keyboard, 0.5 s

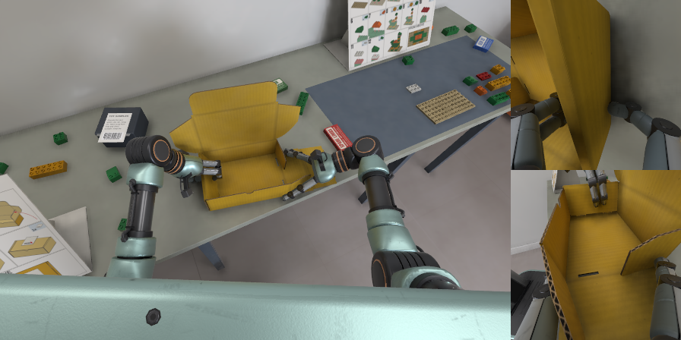R 93 667 354, -86 50 -6, -8 -1 100, 126, tips 0 -58 153, 12 87 141, -12 101 129. L -138 661 357, 39 89 22, -91 41 -6, 30, tips 0 24 130, 12 -23 131, -12 -23 131. Base. Head 2 60. Camera 683, 0 87 50, 100 0 0

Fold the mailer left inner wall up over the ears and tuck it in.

R> x5 thumb 0 6 1 index -1 -3 1 L> a4 r3 w1 i4 e2 l8 x16
